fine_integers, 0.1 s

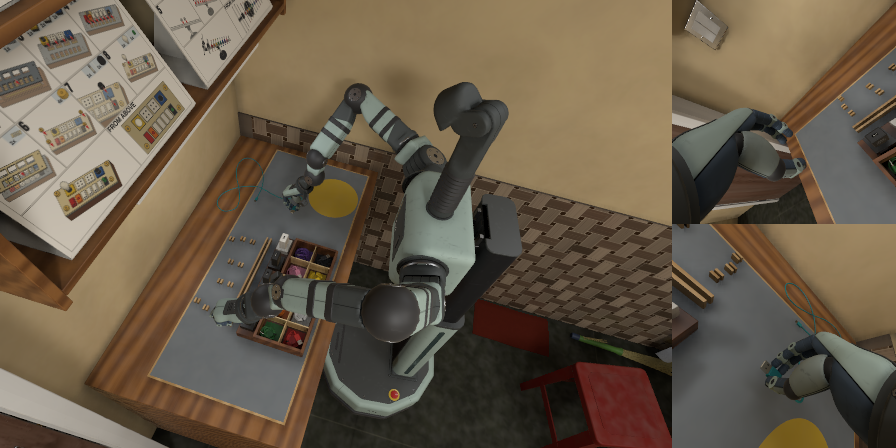R 466 -252 70, -16 9 -98, 95 -27 -17, 11, tips 13 25 105, 20 49 105, 5 49 105, -8 35 47. L 501 289 297, 0 0 -100, -100 0 0, 32, tips 13 -17 104, 20 -62 105, 5 -62 106, -8 -34 55. Base. Camera 291 626 1224, 1 -59 -81, -98 -15 10
46570,-25230,6961,-23839,-17839,1095,1139,1290,2512,10460,1973,4895,10530,505,4928,10528,-816,3499,4718,50131,28916,29655,-22188,22205,-63,3249,1295,-1676,10440,2006,-6168,10541,512,-6202,10565,-816,-3370,5503,0,0,0

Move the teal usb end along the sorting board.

45940,-23836,10338,-23577,-16189,2078,0,1363,3769,10089,1914,4212,10263,514,4271,10242,-816,3573,4646,50137,28954,29640,-22190,22207,-57,3250,1274,-1635,10430,2000,-6150,10538,506,-6253,10488,-814,-3370,5513,-2,-1,-2
